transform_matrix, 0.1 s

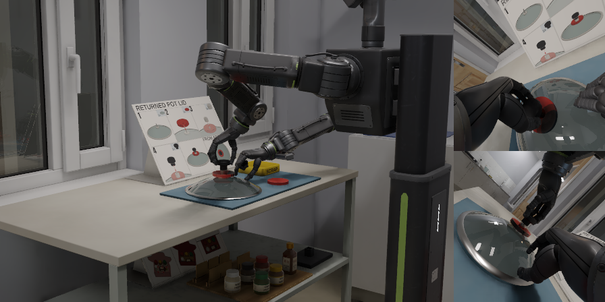R 475 47 43, 25 47 -85, 40 75 53, 18, tips 12 17 104, 13 61 106, 5 36 63, -8 34 56, -18 33 50. L 477 138 105, -2 -3 -100, -90 -44 3, 34, tips 11 -17 104, 18 -64 105, 3 -65 105, -10 -59 102, -23 -61 92. Base. Camera -731 1702 494, 60 -78 -18, -79 -61 0
right matrix: -0.884 0.396 0.247 0.475 0.467 0.752 0.465 0.047 -0.001 0.527 -0.850 0.043; gripper: 0.018; thumb: 0.012 0.017 0.104; index: 0.013 0.061 0.106; middle: 0.005 0.036 0.063; ring: -0.008 0.034 0.056; little: -0.018 0.033 0.050
left matrix: 0.443 -0.896 -0.020 0.477 -0.896 -0.443 -0.027 0.138 0.015 0.030 -0.999 0.105; gripper: 0.034; thumb: 0.011 -0.017 0.104; index: 0.018 -0.064 0.105; middle: 0.003 -0.065 0.105; ring: -0.010 -0.059 0.102; little: -0.023 -0.061 0.092
base: 0.000 0.000 0.000

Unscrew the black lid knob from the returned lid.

right matrix: -0.884 0.397 0.246 0.475 0.467 0.750 0.469 0.047 0.001 0.530 -0.848 0.040; gripper: 0.022; thumb: 0.014 0.014 0.105; index: 0.012 0.061 0.105; ring: -0.009 0.034 0.056
left matrix: 0.792 -0.611 -0.011 0.479 -0.611 -0.791 -0.017 0.139 0.002 0.020 -1.000 0.105; gripper: 0.019; thumb: 0.015 -0.035 0.100; index: 0.017 -0.053 0.103; middle: 0.003 -0.060 0.104
